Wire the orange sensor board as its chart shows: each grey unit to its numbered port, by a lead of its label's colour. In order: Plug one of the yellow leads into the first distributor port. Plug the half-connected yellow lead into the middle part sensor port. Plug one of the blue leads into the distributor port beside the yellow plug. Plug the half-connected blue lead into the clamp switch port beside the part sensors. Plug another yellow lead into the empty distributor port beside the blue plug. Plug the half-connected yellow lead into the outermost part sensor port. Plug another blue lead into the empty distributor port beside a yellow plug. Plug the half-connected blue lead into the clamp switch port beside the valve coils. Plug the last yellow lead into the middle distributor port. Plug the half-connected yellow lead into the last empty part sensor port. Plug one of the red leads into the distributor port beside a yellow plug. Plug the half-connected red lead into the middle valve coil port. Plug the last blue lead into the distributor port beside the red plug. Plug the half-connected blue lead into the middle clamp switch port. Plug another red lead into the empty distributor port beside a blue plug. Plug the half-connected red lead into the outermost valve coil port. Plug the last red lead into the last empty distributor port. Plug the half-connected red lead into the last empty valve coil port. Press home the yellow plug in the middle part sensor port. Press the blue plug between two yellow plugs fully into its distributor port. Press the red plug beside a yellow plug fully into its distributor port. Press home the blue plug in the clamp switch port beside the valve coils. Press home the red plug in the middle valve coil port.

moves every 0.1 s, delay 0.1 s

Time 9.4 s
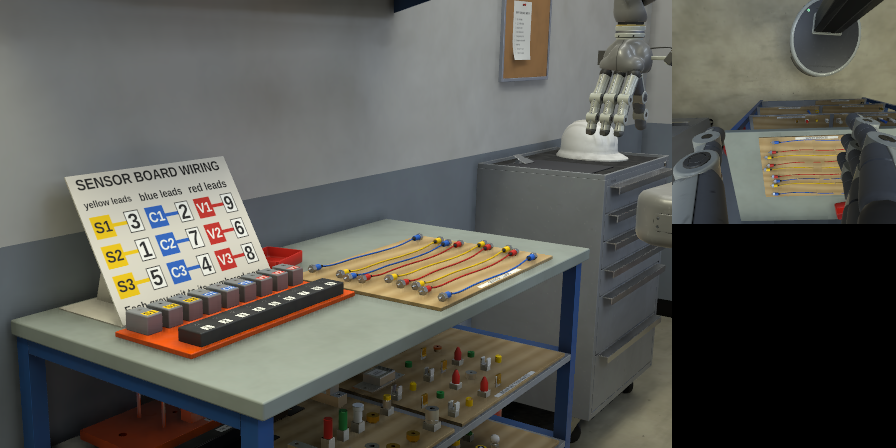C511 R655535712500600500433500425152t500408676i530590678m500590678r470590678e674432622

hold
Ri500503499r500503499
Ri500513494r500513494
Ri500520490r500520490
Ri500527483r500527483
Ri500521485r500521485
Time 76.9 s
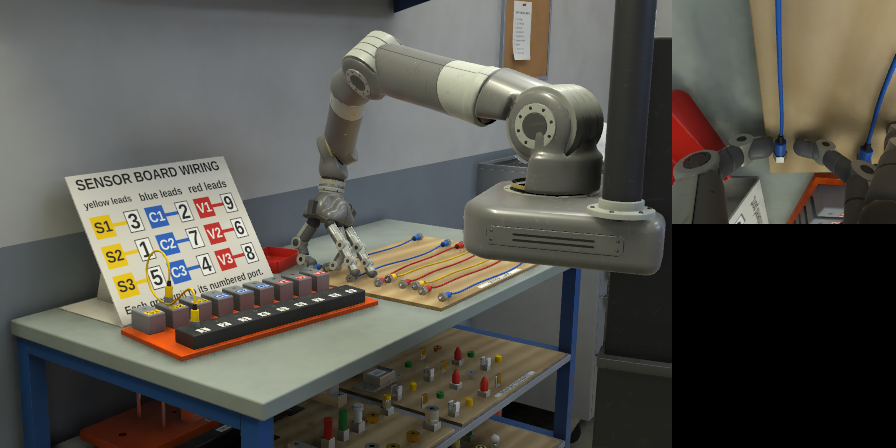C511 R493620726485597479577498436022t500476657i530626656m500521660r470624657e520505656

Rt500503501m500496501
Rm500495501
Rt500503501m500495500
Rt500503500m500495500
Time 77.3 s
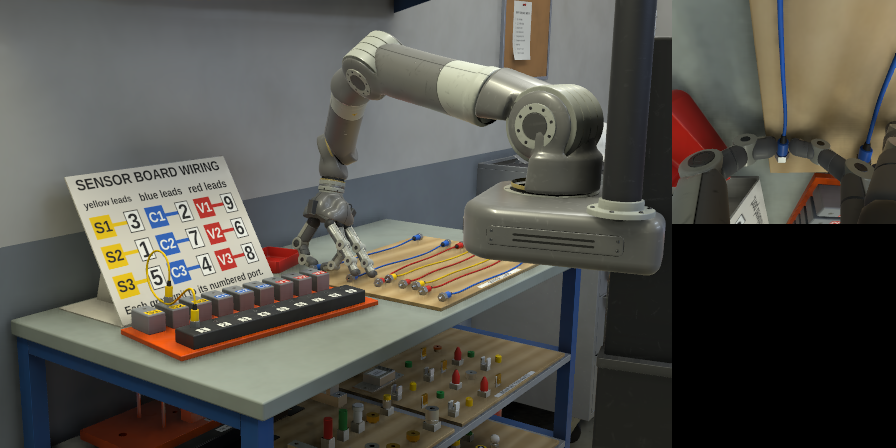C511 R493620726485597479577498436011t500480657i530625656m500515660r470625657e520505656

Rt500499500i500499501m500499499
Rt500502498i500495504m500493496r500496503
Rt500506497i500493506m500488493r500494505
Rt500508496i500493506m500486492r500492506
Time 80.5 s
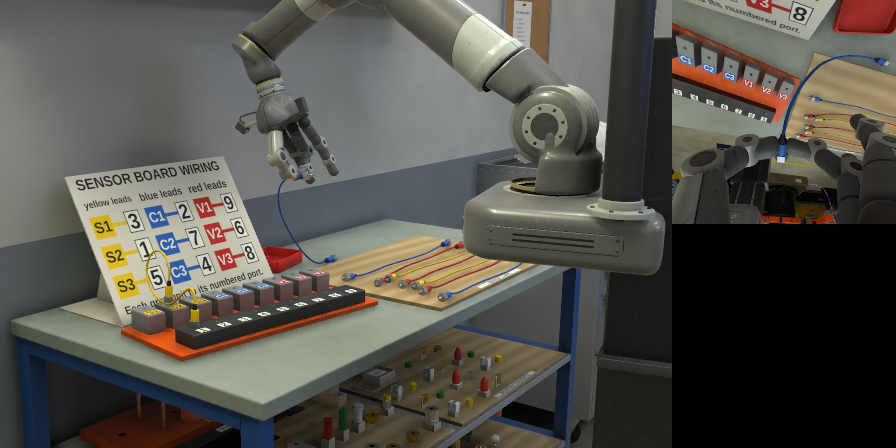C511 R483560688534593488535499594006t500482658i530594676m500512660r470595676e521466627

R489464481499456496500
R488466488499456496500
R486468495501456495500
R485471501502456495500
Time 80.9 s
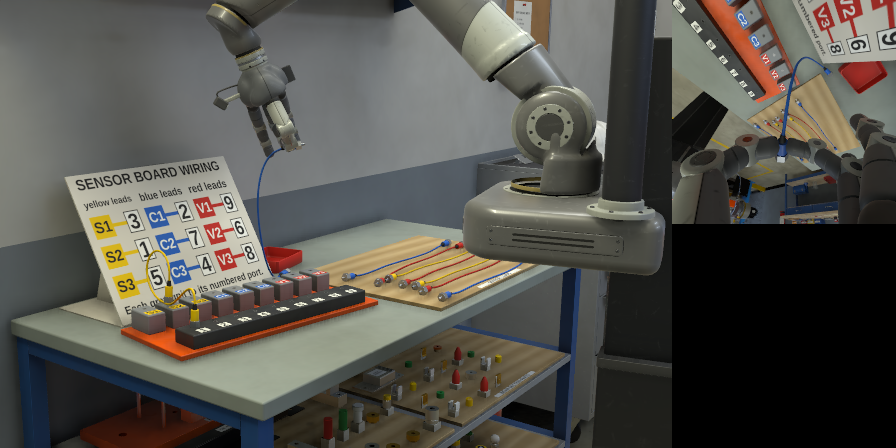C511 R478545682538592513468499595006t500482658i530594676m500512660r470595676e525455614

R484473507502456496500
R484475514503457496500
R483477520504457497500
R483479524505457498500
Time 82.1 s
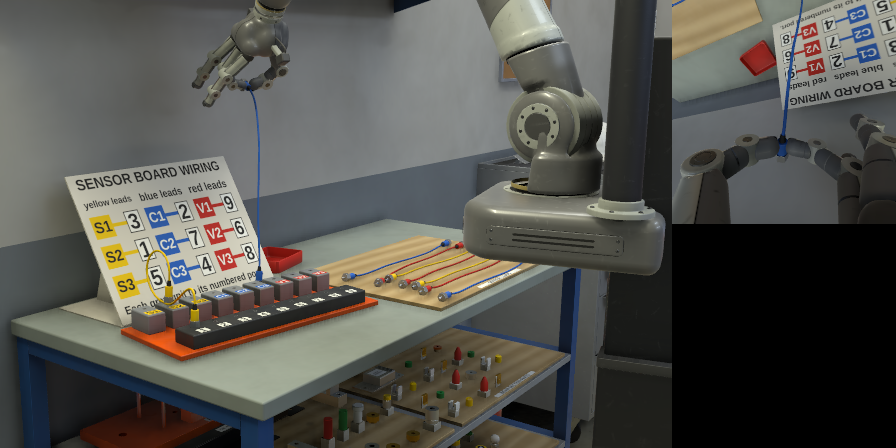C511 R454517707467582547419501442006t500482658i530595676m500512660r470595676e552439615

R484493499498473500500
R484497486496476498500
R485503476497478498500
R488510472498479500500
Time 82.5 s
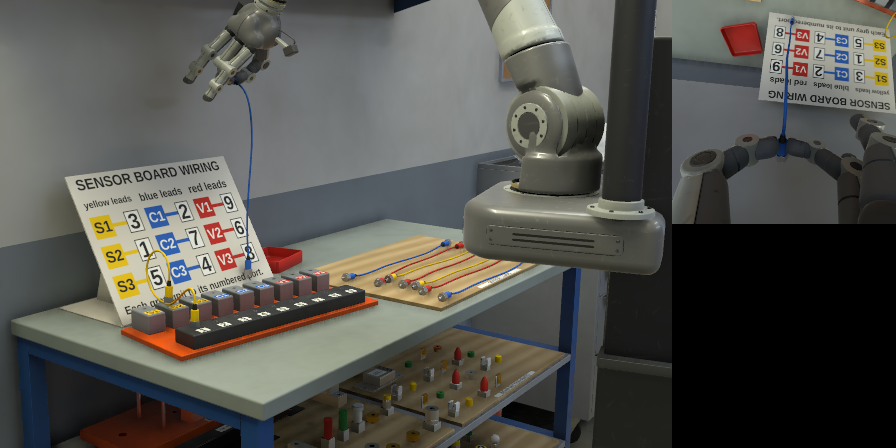C511 R447515704454584529448501415006t500482658i530595676m500512660r470595676e556441623

R494516474500478504500
R499521479501477508500
R503523483502478511500
R504523485501479512500
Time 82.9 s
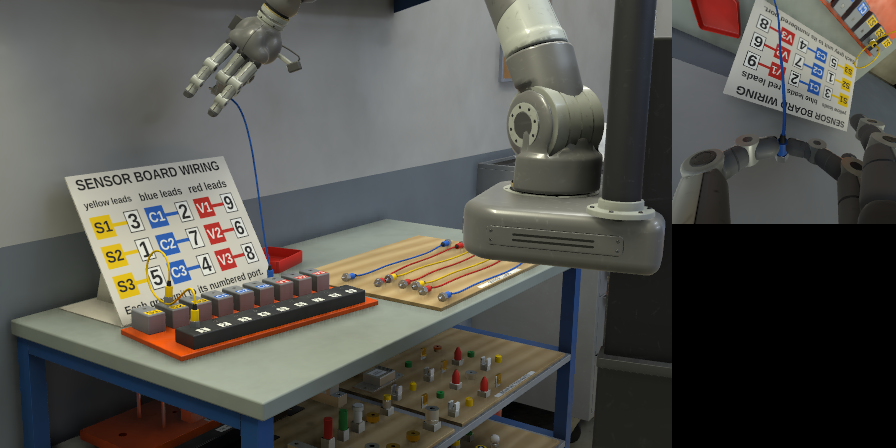C511 R444522693442580513479500402006t500482658i530595676m500512660r470595676e561441628

R506523486500480511500
R509525481499479506500e527517537
R514528472499477500500e523520537
R518527462501477490500e510512520
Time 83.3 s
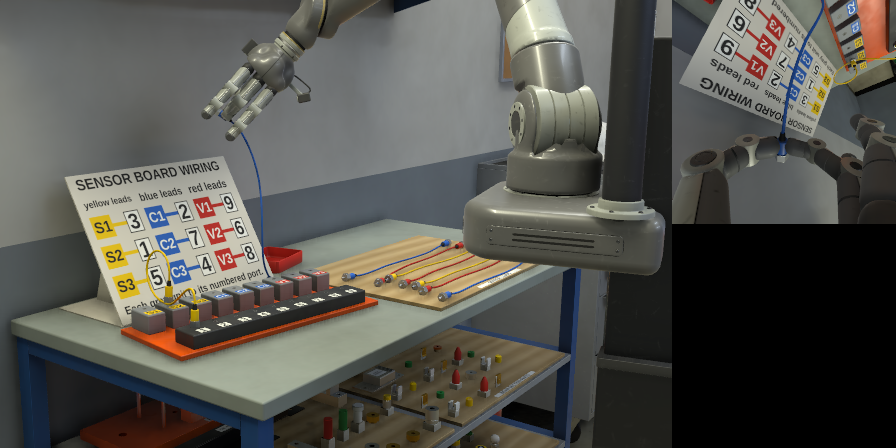C511 R447533684432573493511501401006t500483658i530595676m500511660r470595676e572445640

R521527455504479481500e494504504
R522527451507481476500e482497491
R523528451510482474500e474492481
R524527452512481475500e469490474
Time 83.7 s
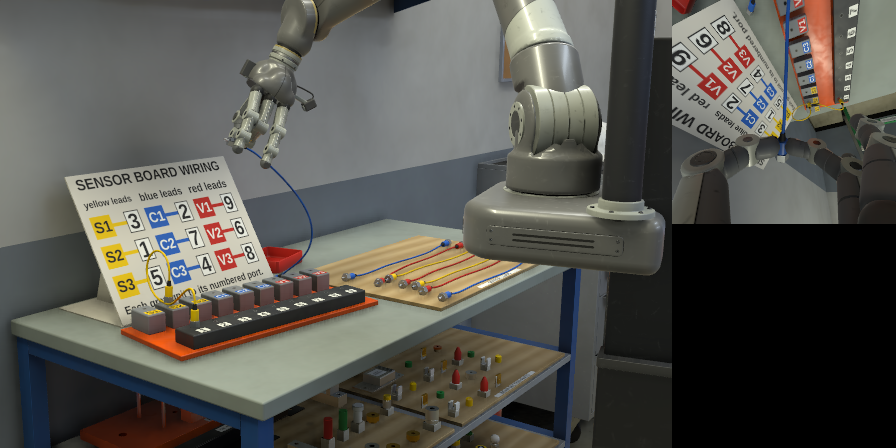C511 R457545664459589482542501409006t500483658i530595676m500511660r470595676e572447643

R524527452513481476500e468491472
R523529454515483478500e469494474
R522532457516484480500
R520538464514487483500
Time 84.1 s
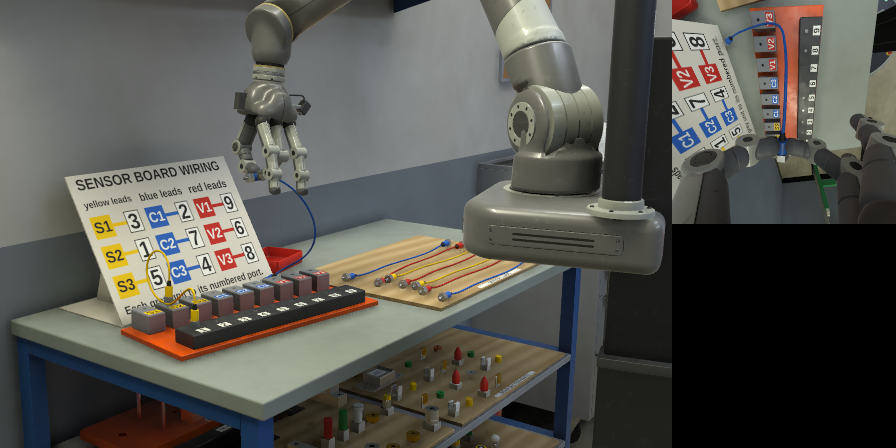C511 R468558644493600496566501425006t500483658i530595676m500511660r470595676e560443632

R518543472512490487500
R514548481510494490500
R510549488508497493500
R503546490509498492500e459521492
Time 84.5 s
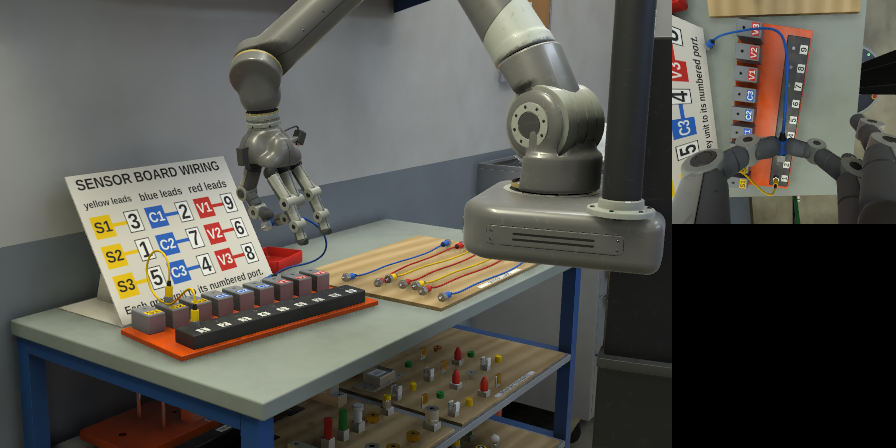C511 R475577634511599512575500434006t500483658i530595676m500511660r470595676e547446628

R496539489512498490500
R490531487516499488500
R485521487518498486500e446538478
R482514487520498484500e447543472
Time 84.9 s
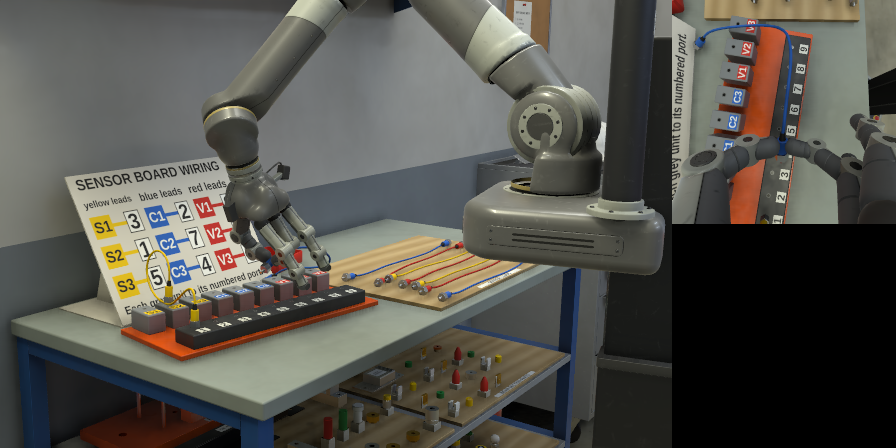C511 R473593629526592531577500436006t500483658i530595676m500511660r470595676e526457622

R480512487521498484500e449546460
R478511484522497484500
R477509483523497484500
R477509483521498485500
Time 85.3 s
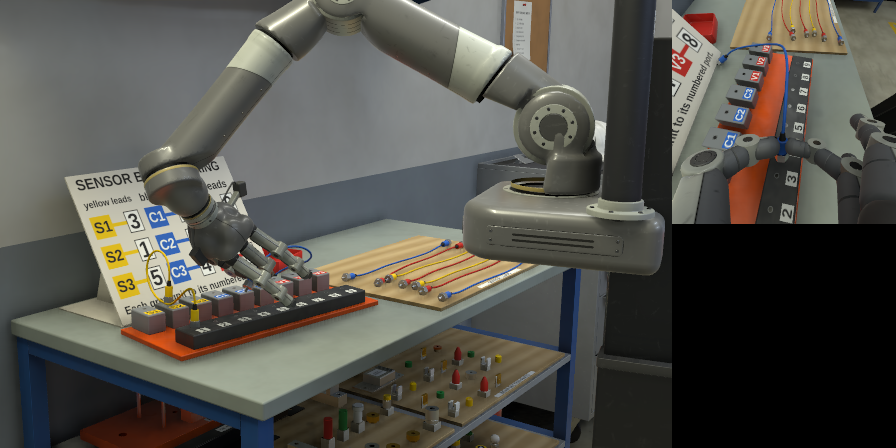C511 R465598624544570557580499439006t500483658i530595676m500511660r470595676e505477607

R478510482516498490500
R481510483510498494500
R487507487
R492505492
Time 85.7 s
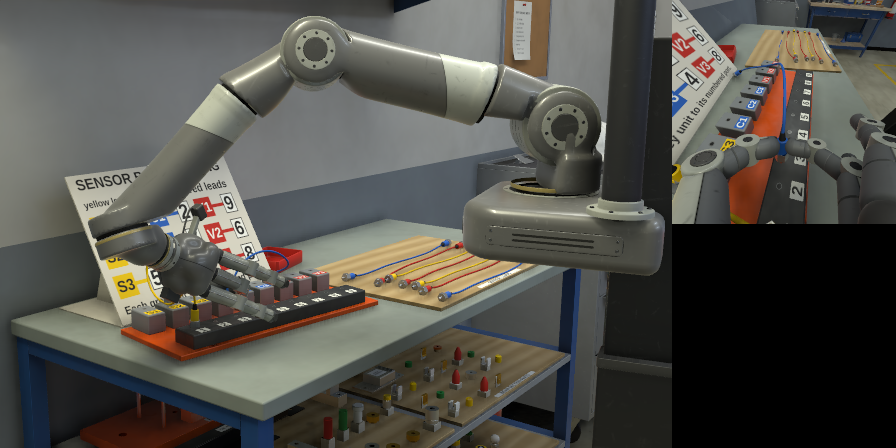C511 R456602617551550570581500441006t500483658i530595676m500512660r470595676e493500586

R495503496t500508495i500499500m500489494r500499500
R497502497t500505497i500499501m500493497r500499501
Rm500494497
Rm500494497
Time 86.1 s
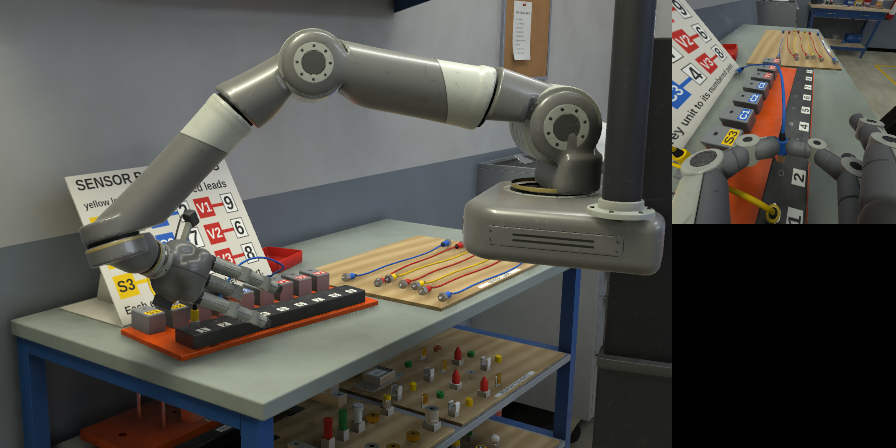C511 R454603615551550570581500441006t500483658i530594676m500512661r470594676e492504582

hold
Ri500500499
hold
hold
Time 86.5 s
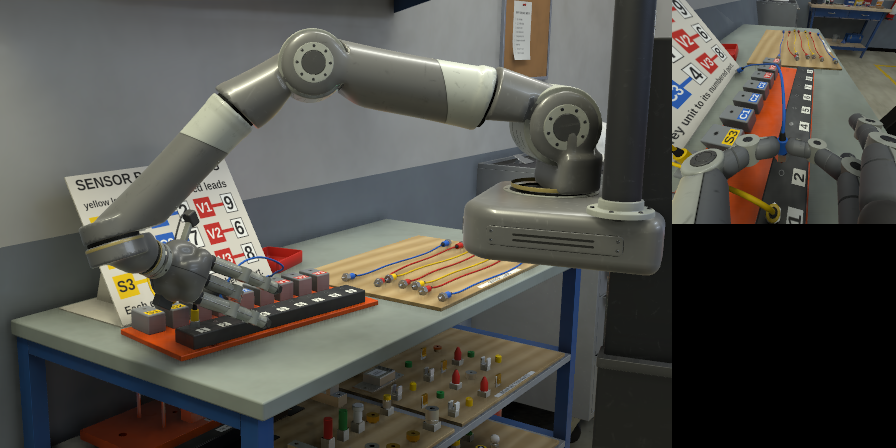C511 R454603615551550570581500441006t500483657i530593677m500512661r470594677e492504582

R498505497
R496510494
R497510495
R499506498t500504498i500501500m500492496r500501499
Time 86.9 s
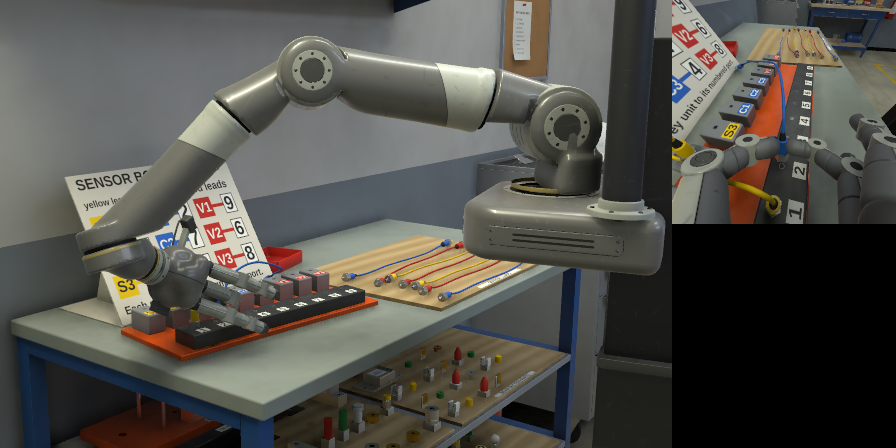C511 R453606613551550570581500441006t500483657i530594676m500512661r470594677e492507581

R500504500
R499504499
R497503497t500505498m500491495
R496502494t500506497m500489494
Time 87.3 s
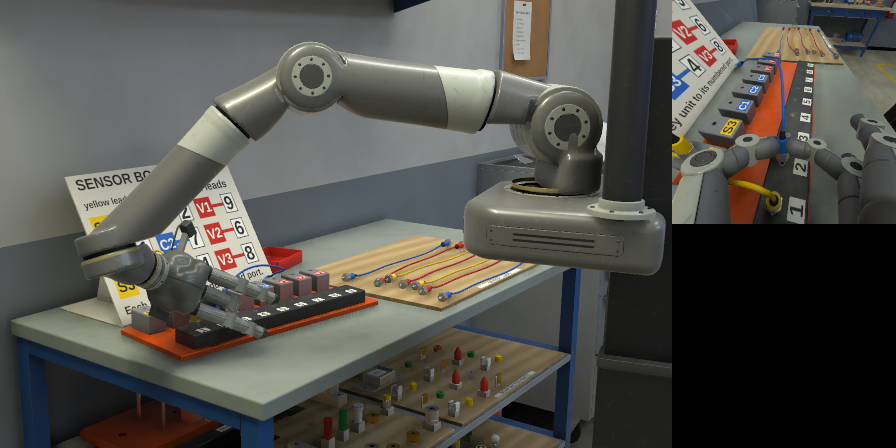C511 R452607613551550570581500441006t500483658i530595676m500512661r470595676e491509581

R496502493t500507496m500488493
R496503494t500508496m500486492
R496503494t500509495m500485491
R497504495t500510495m500483490
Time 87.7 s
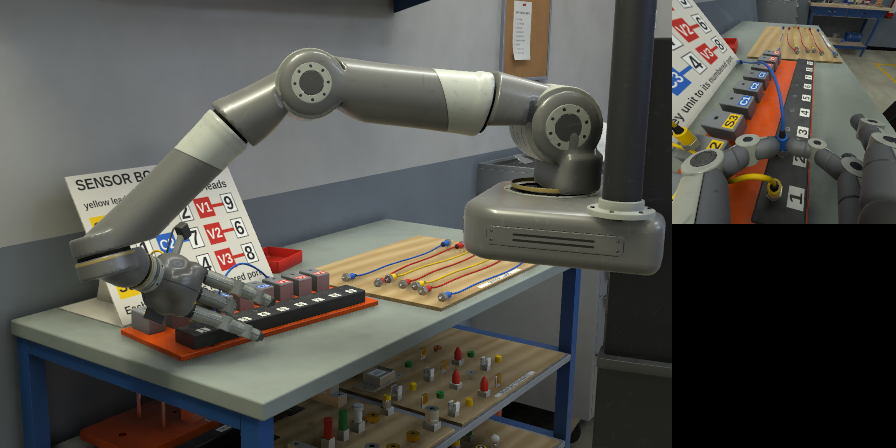C511 R451607611551550570581500441006t500483658i530595676m500512661r470595676e491511579

R498504496
hold
hold
hold
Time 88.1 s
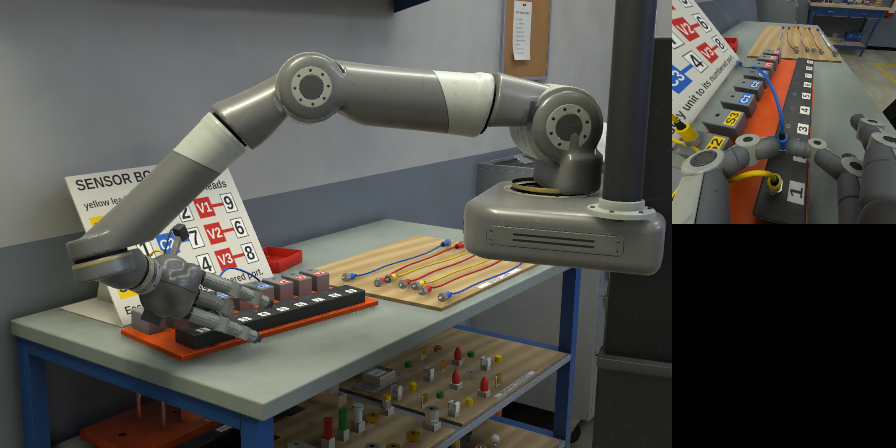C511 R450608610551550570581500441006t500483658i530595676m500512661r470595676e491513578

hold
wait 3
R500503499
hold
R500505499
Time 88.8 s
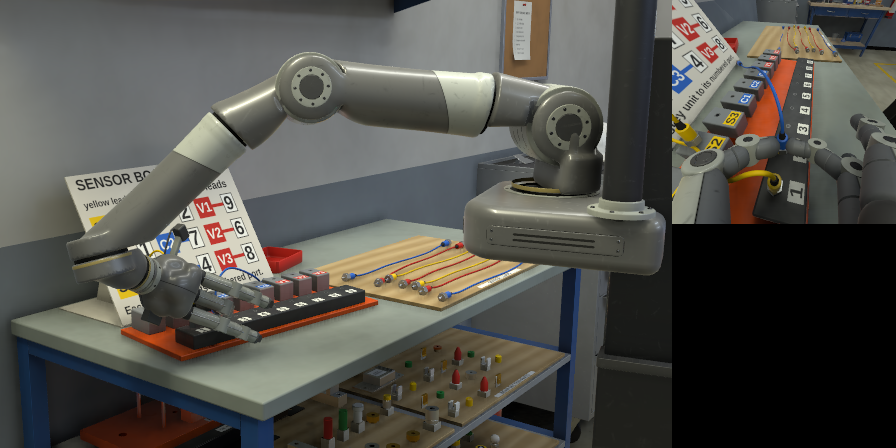C511 R450608610551550570581500441006t500483658i530595676m500512661r470595676e491513578

R500507499
R501509499
R501511499
R501510500
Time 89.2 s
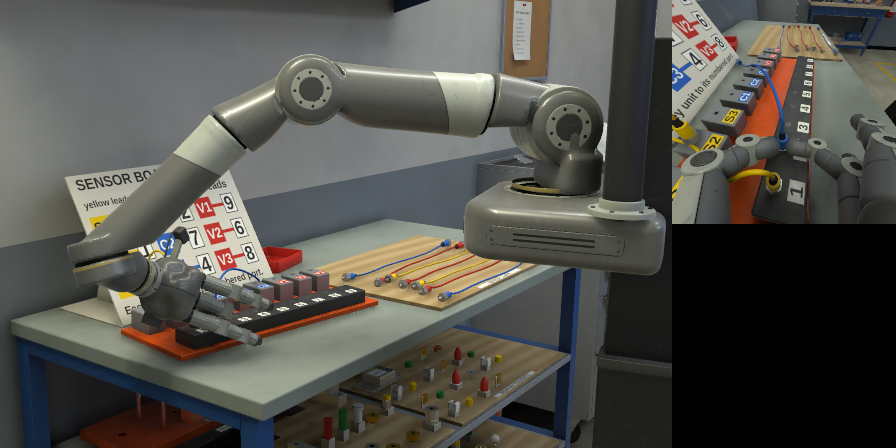C511 R450609610551550570581501441006t500483658i530595676m500512661r470595676e491513578

R501512501
hold
R501512500
hold
hold
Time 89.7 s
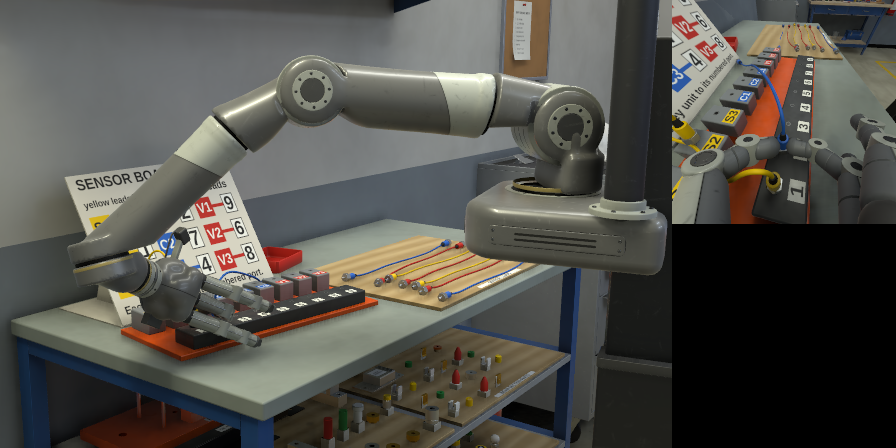C511 R450609610550551570581502441007t500483657i530595676m500513661r470595676e491514578

hold
R501508500
R500504500
R500501500
R500499500
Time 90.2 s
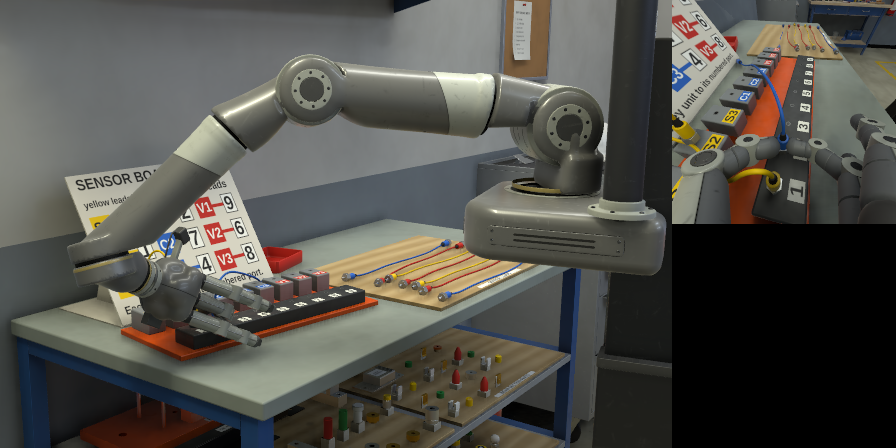C511 R450609610550551570581501441006t500483657i530595676m500513661r470595676e491513578

hold
R500499501
hold
hold
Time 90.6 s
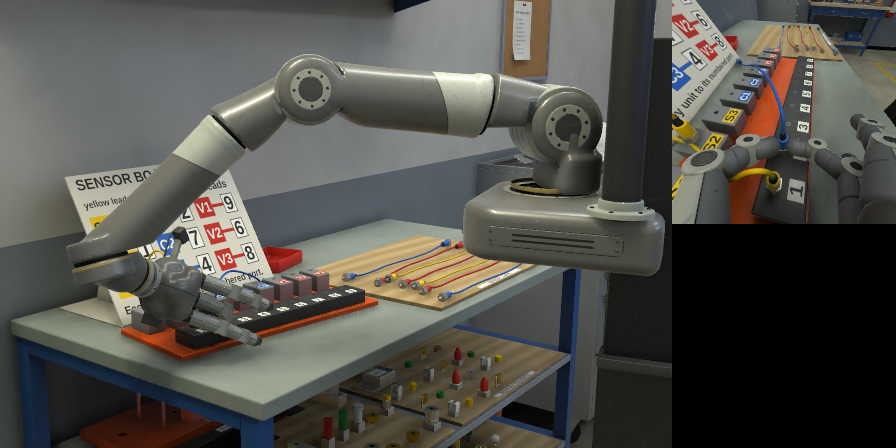C511 R450609610551550570581500441006t500483658i530595676m500512661r470595676e491513578

R500499500
hold
Rt500507495i500504498m500486491r500504498
Rt500500498i500517491m500497495r500517491
Rt500494500i500521488m500507498r500521487
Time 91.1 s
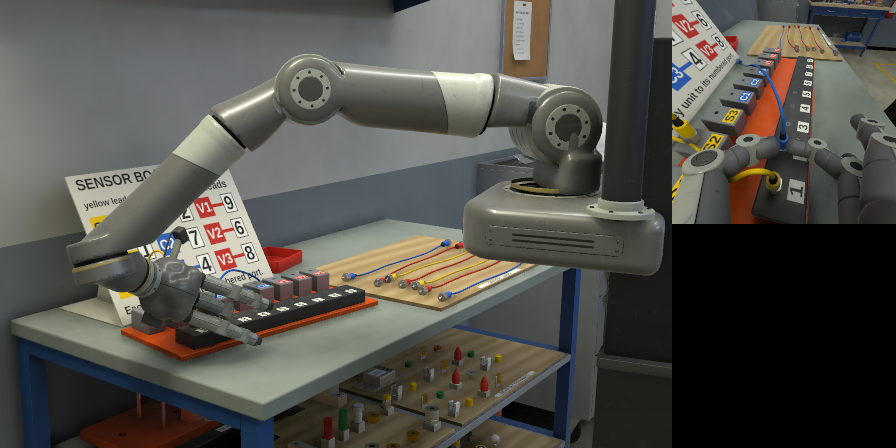C511 R450609610551550570581500441006t500483658i530595676m500512661r470595676e491513578

Rt500492501i500521486m500510499r500521486
Rt500492501i500515489m500511501r500516488
Rt500493500i500509492m500506501
Rm500502501
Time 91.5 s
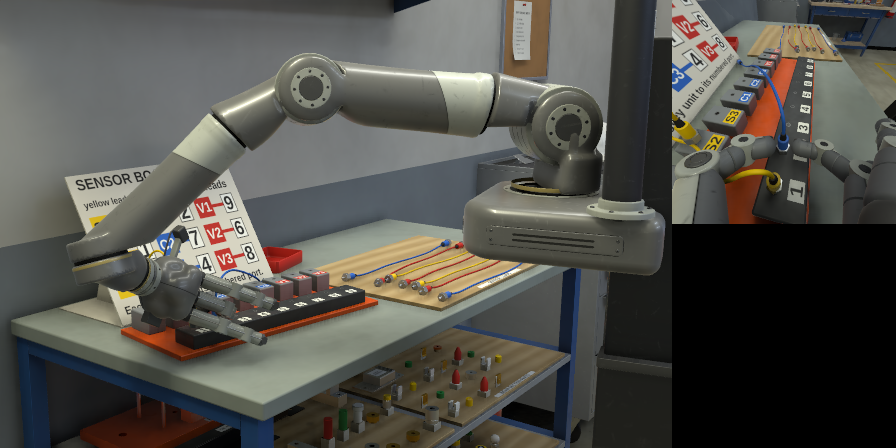C511 R450609610551550570581500441021t500477658i530620661m500521660r470620660e491513578

hold
R500494500e500496503
R499485499i500503497m500499500e501490502
R500476496t500500501i500503497e503482500
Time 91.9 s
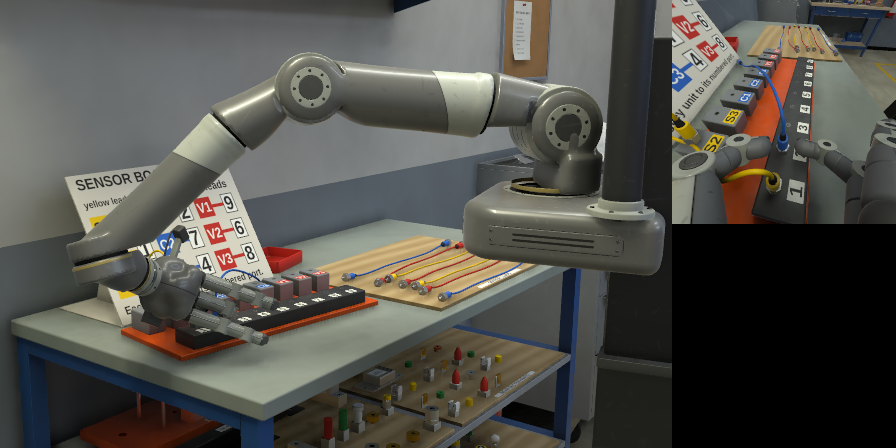C511 R450608610551550570581500441027t500473657i530619662m500523660r470625657e491512578

R502469493t500502501i500503497
R508466487497500502500t500503500i500506494
R516465482494501504500
R516465485489501508500
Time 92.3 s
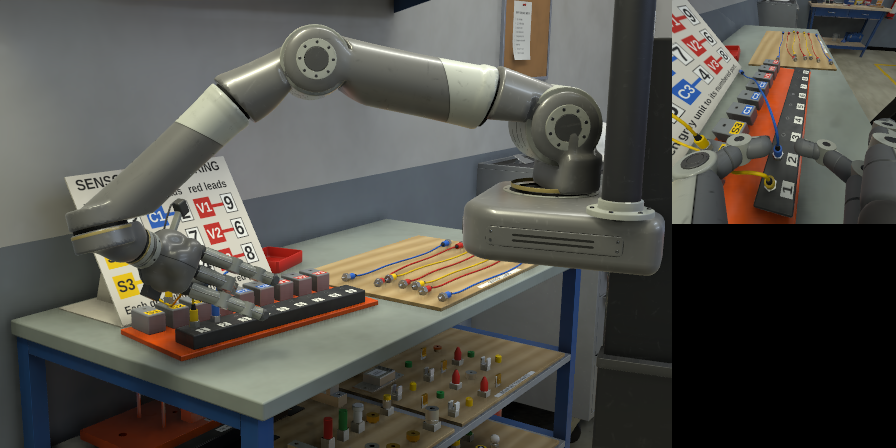C511 R451595606550552569581500442025t500474658i530618663m500522660r470625657e494500579

R511467491483501512500
R506469496479501514500
R504469500477500516500
R503468502475499517500
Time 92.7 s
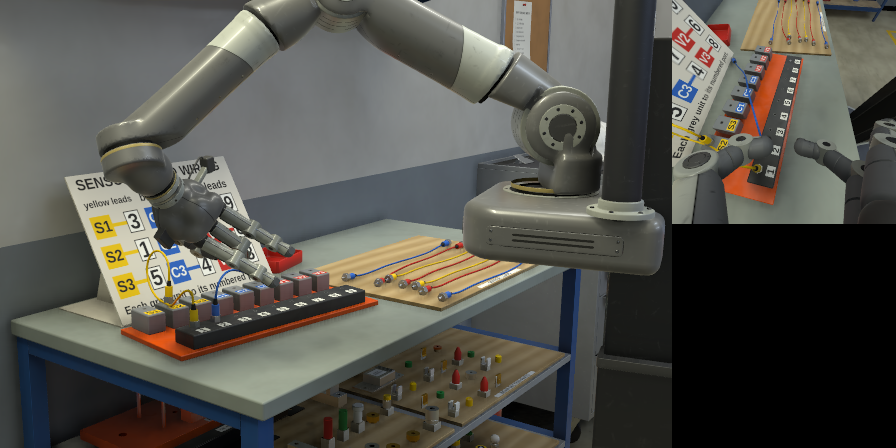C511 R456582601539574555581501442024t500475658i530619662m500522660r470625657e505474591

R503467508475498516500
R504468520478495513500
R505473532482494509500
R506483542488497505500
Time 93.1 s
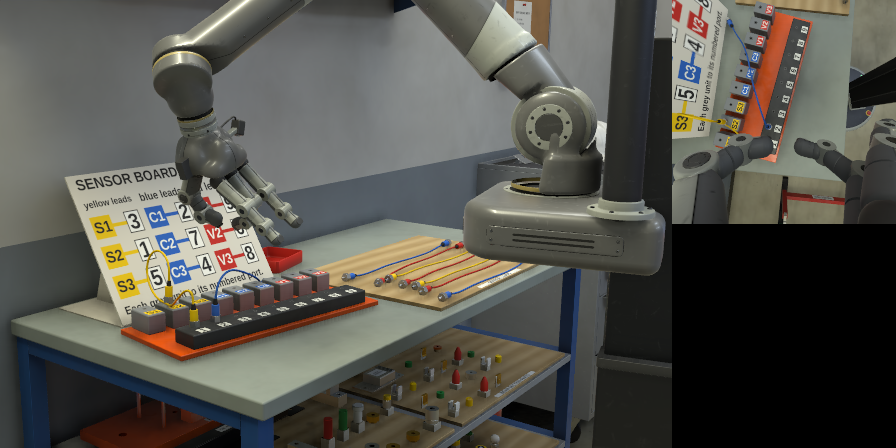C511 R457568605518595528584500446024t500475658i530619662m500522660r470625657e527452609

R506495549492504503500
R506508552493515503500
R505517554493525505500
R505523553493531506500
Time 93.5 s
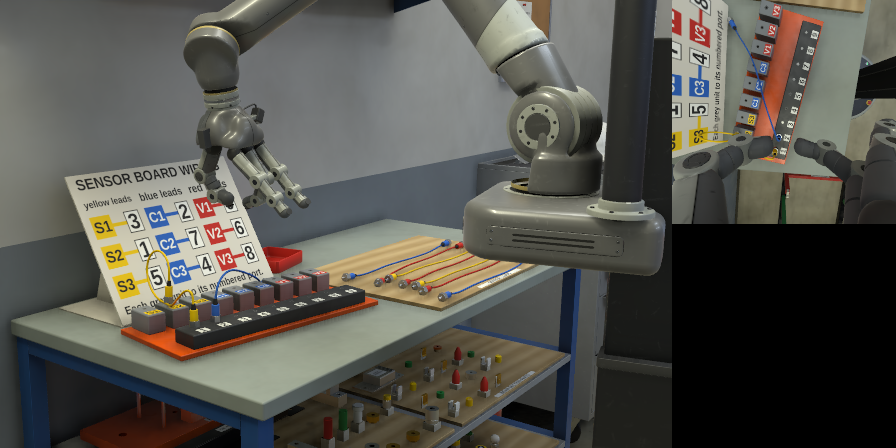C511 R460565624512598513580498440024t500475658i530619662m500522660r470625657e538448620

R506527551494534506500
R505529550495536507500
R505529550496536508500
R505528550498536509500
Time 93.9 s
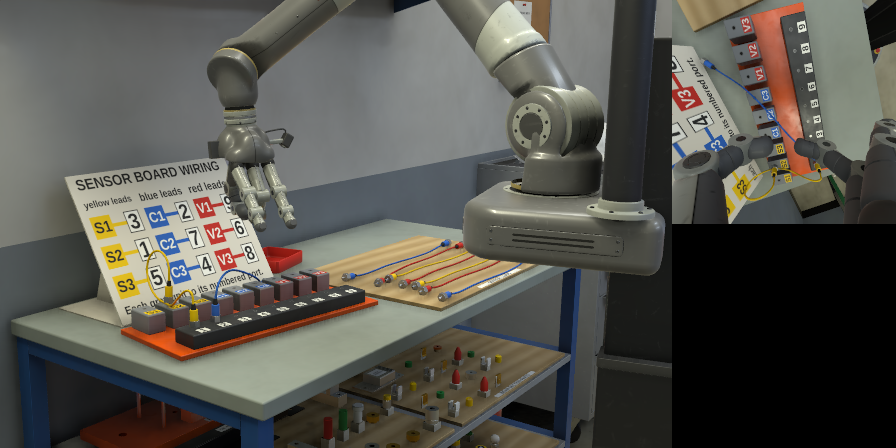C511 R462577646506600499540496409024t500475658i530619662m500522660r470625657e540454633

R505528550499536510500
R505529549500536509500
R505529549501535509500
R504528547502532508500
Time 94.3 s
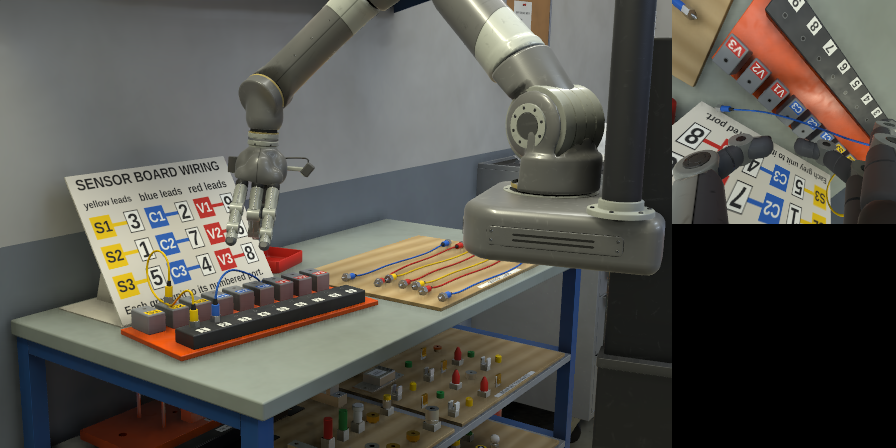C511 R464589668492600497487496401024t500475658i530619662m500522660r470625657e542459643

R503526545502528506500
R501523540501522505500
R500519532501516503500
R500512521501509502500
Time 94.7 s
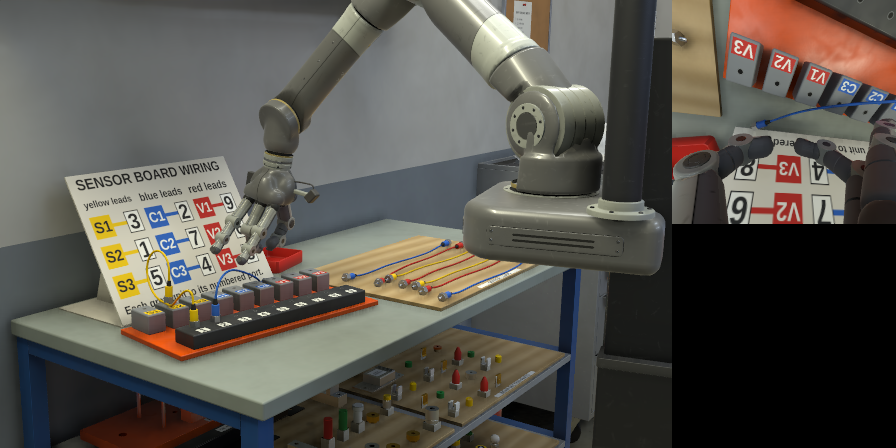C511 R465601688483598504447494416024t500475658i530619662m500522660r470625657e541466649

R500506511500504501500
R500503506
R499502504500501500500
hold
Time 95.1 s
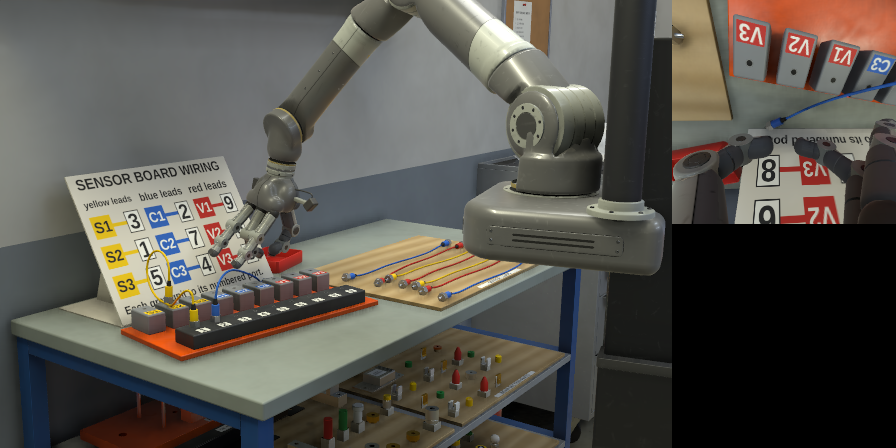C511 R465604695482598505439493421024t500475658i530619662m500522660r470625657e540470652

hold
hold
R500500500
hold
